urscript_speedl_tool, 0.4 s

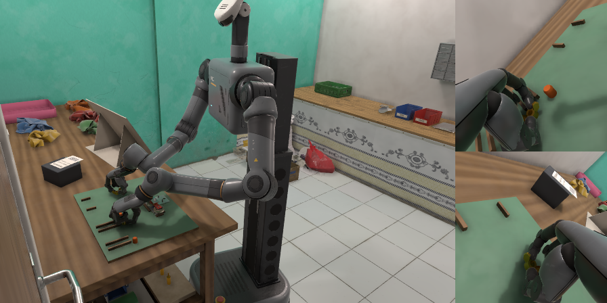R -427 712 1171, 0 100 0, -84 0 54, 2, tips 16 32 107, 25 57 109, 6 44 66, -13 41 58. L -348 719 976, -13 99 -3, 96 14 24, 2, tips 17 -32 107, 25 -57 109, 6 -44 65, -13 -41 57. Base. Camera 1511, 1 40 92, 100 -3 0

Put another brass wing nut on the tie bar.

speedl(in_tool([-0.018, -0.045, -0.044, -0.01, 0.00, -1.07]), a=5) # right
rq_move(255) # right
set_thumb([0.000, 0.000, 0.000]) # right
set_index([0.000, -0.003, -0.001]) # right
set_middle([0.000, 0.003, -0.004]) # right
set_ring([0.000, 0.005, -0.003]) # right
speedl(in_tool([0.000, 0.000, 0.000, 0.00, 0.00, 0.00]), a=5) # left
rq_move(255) # left
set_thumb([0.000, 0.000, 0.000]) # left
set_index([0.000, 0.000, 0.000]) # left
set_middle([0.000, -0.001, -0.003]) # left
set_ring([0.000, 0.000, 0.000]) # left
set_base([0.000, 0.000, 0.000])
